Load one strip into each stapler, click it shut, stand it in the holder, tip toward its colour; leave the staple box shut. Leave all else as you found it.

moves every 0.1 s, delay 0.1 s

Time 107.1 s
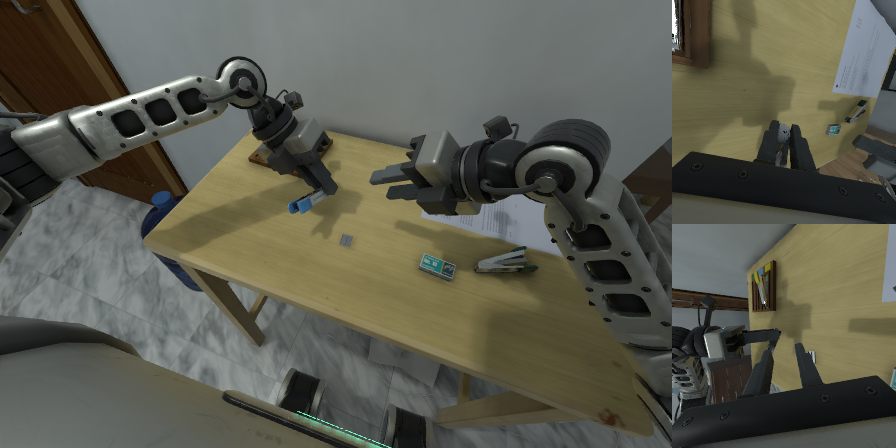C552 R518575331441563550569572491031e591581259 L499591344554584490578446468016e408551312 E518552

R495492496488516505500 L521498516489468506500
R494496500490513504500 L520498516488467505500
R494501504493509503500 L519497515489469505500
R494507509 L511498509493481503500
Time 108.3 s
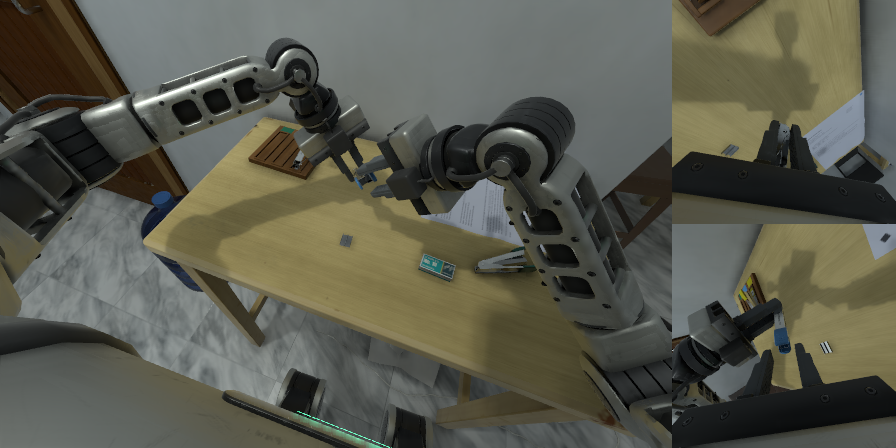C552 R514575333449569551556572459031e582582265 L512590354546589503583456535016e422551320 E518552

R496510510500499500500
R496509508
R498505504
hold
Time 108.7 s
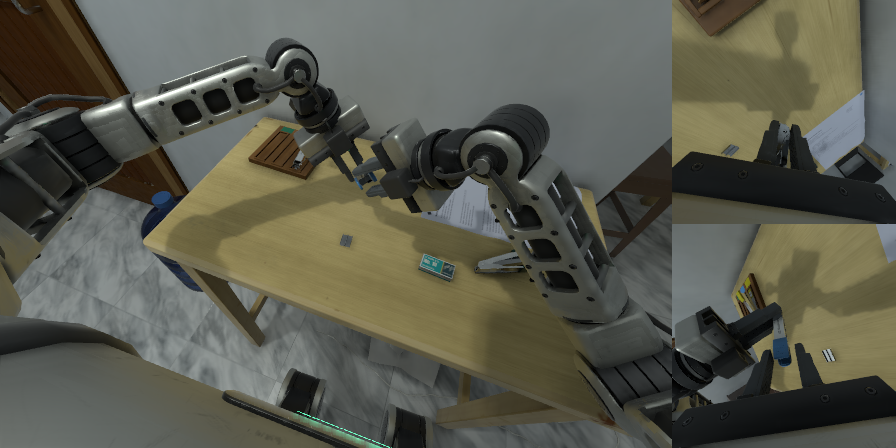C552 R512579337448569550557572460031e581582266 L512590354546589502583456535016e422551320 E518552

hold
R500500500500500500484
hold
hold
hold
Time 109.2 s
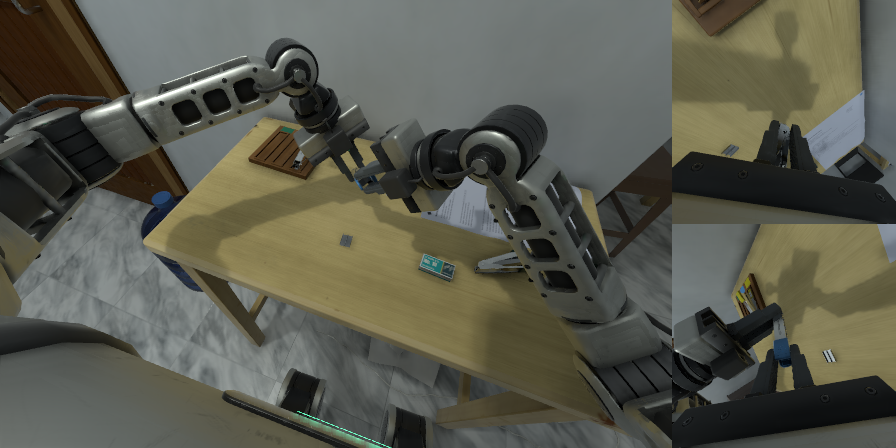C552 R512579337448569550557572460019e581582266 L512590354546589502583456535016e422551320 E518552

hold
R500500500500500500494
hold
hold
L500500500500500500516
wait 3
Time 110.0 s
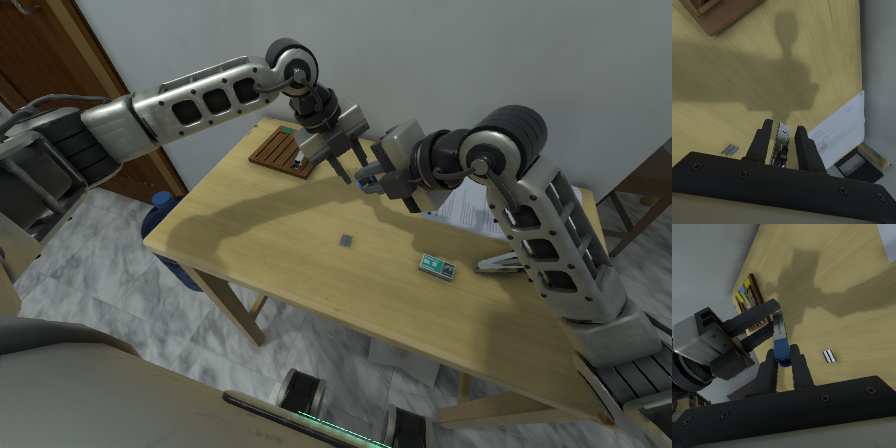C552 R512579337448569550557572460018e581582266 L512590354546589503583456535032e422551320 E518552

L497495500
L492485500
R500502501504494498500 L490479499502503500500
R502507503513483495500 L493480498505508499500
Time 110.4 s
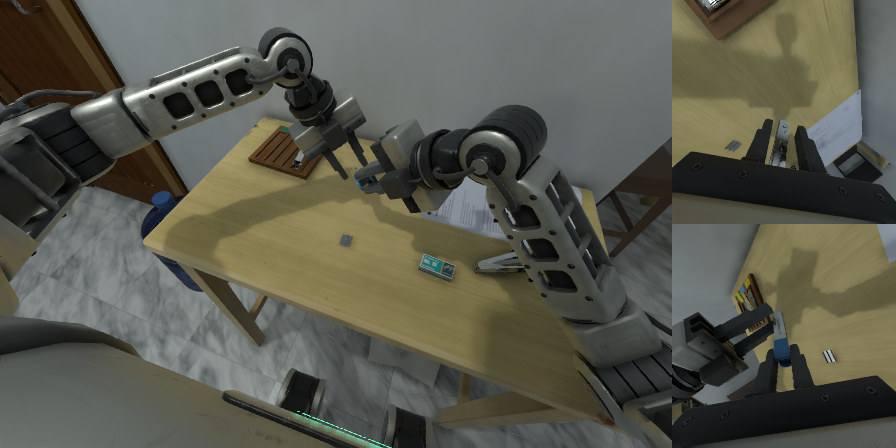C552 R512579337448569550557572461018e581582266 L509586354546589503583456535032e421550320 E518552

R504511504518476493500 L498484497509514498500
R504512503520475493500 L503489496513520497500
R503511503520475493500 L506493495515523496500
R504511503520474492500 L507496495516525496500
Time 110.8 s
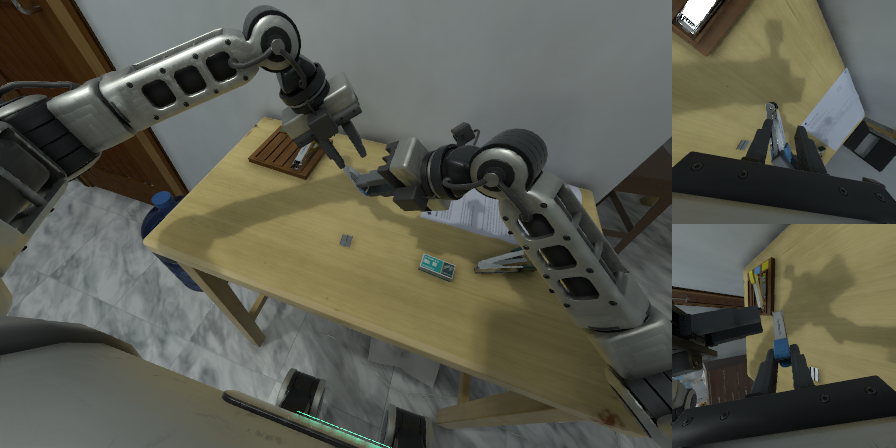C552 R514584339437562547571570503018e587582262 L509579352550586505586449506032e418547319 E518552

R504511503521474492500 L507497495516525496500
R504512503521474493500 L508498494516525495500
R505512503520474493500 L508500494517525495500
R505512502520474492500 L507501495517525496500e496501498
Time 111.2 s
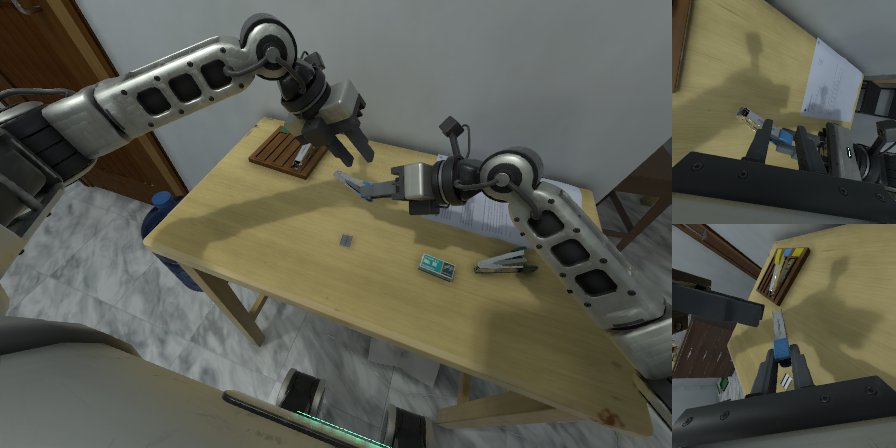C552 R515589340426556538567554551018e592579261 L512578350558581505576448461032e416549318 E518552

R504513501521474492500 L506502494516525496500
R504513502521474492500 L507503494516525496500
R504512502520474492500 L507506493517526496500
R505513502519475493500 L507507493517526495500
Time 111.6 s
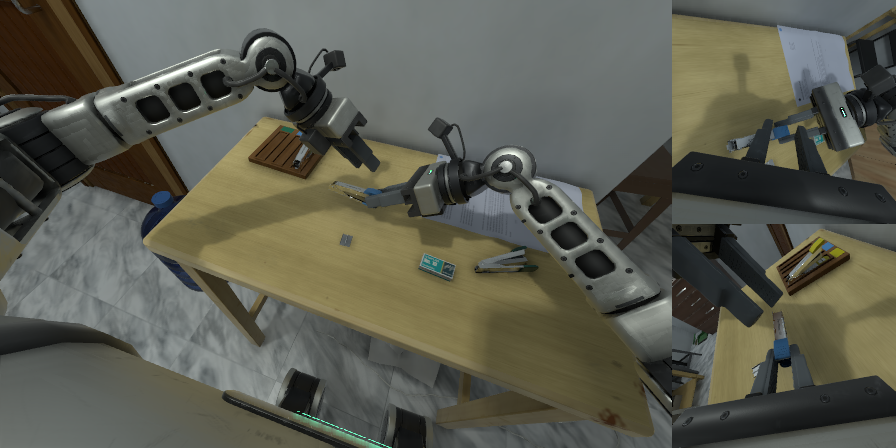C552 R517595341420555525544525586018e593577263 L516579347564577502551459424032e415550317 E518552

R505513501517479494500 L507508493516525495500
R503512501513484495500 L506510494517525496500
R502511501508490497500 L506512494517525496500
R501510500504496499500 L506513493516525496500
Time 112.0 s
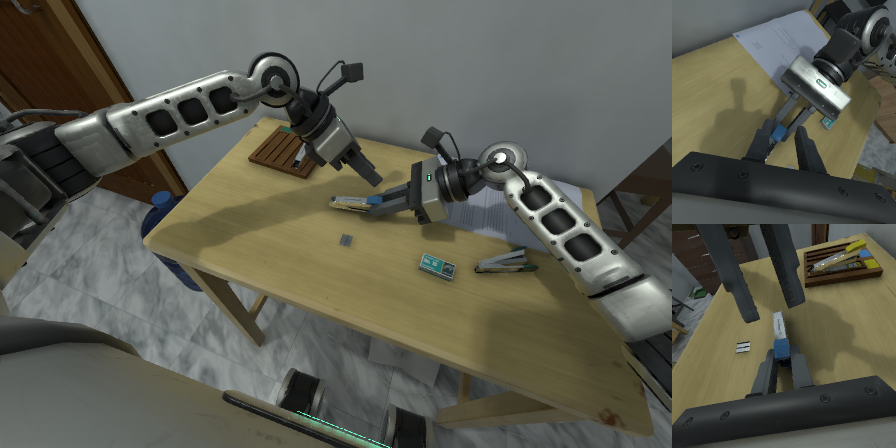C552 R519600342419557514519502598018e590575267 L518583344568573495515480403032e416553316 E518552

R500508499 L505515494514521496500
R500504500500500500500 L504517495511516497500
R499502501499500500510 L502519497507510498500
R498502501500500499504 L501521499
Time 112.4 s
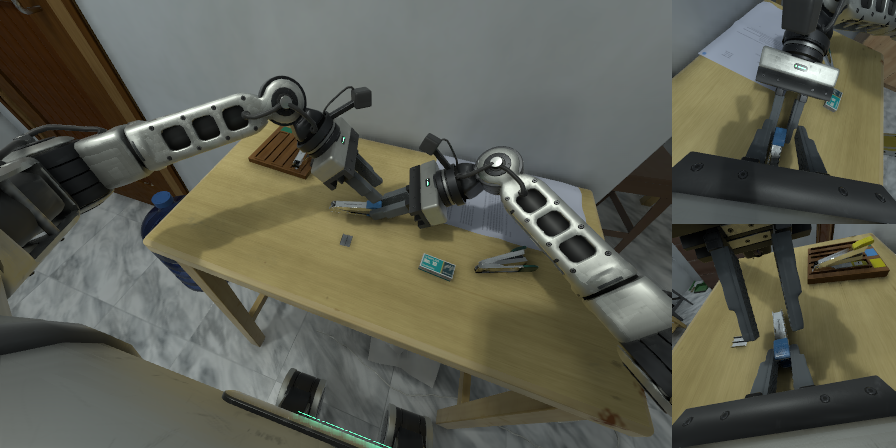C552 R519602342419557513516500599018e589576267 L521590342570571489486499401032e418557316 E518552

R497501500 L500517500500501500500
R498500500500500500500 L500507500
hold
hold
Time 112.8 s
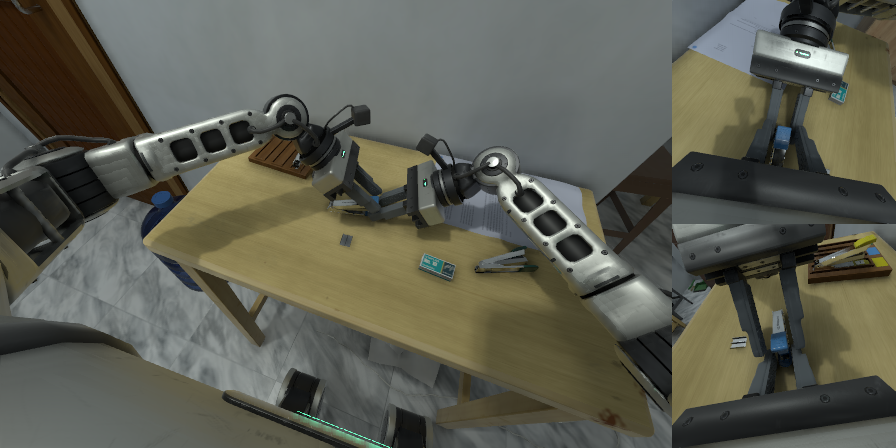C552 R518603342419558513516500599022e589576267 L521596341570571488483500401032e418560314 E518552

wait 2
R500499500500500500492 L500500500500500500495
hold
L500500500500500500495
hold
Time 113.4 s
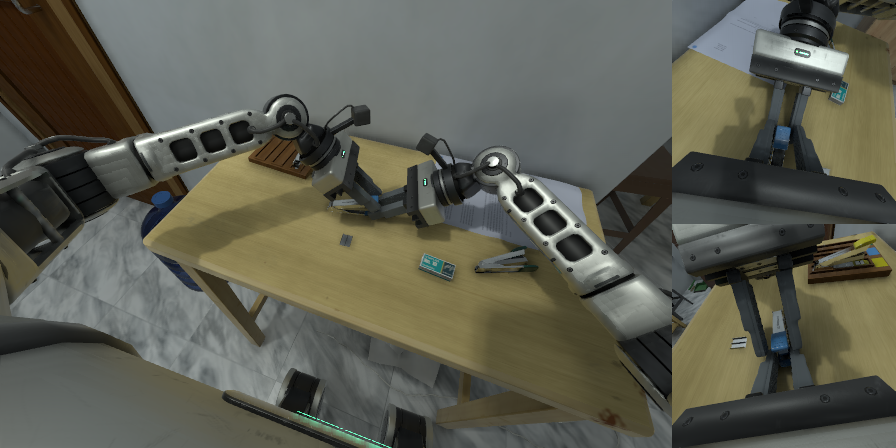C552 R518603342419558513516500599018e589576268 L521596341570571488484500401027e418560314 E518552

R500500500500500500495 L500500500500500500495
hold
L500500500500500500496
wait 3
L499498500
L498494500
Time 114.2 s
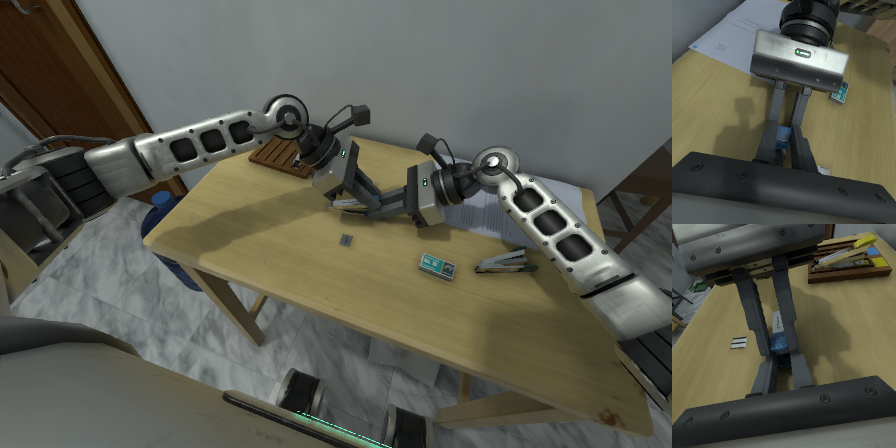C552 R518603342420558513516500599018e589576268 L521596342570571488484500401018e418560314 E518552

L495490501
L494488501500501499500
L495492501
L498497500500500500500
